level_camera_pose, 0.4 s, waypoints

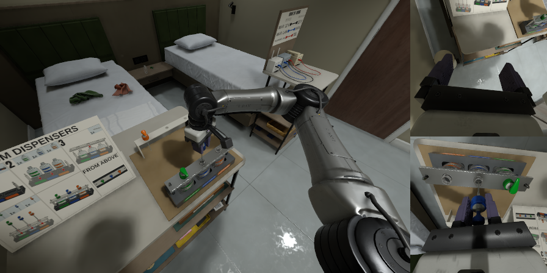R -13 397 325, 1 100 0, -56 0 -83, 28. L -393 296 -266, -15 63 76, 97 -7 25, 94. Base. Head -49 47. Camera 623, 0 74 68, 100 0 0
R497599331501600500444500417028 L402574184485563576597493525094 B500500500 E500500

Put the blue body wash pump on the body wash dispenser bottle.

R497611331500600500444500417000
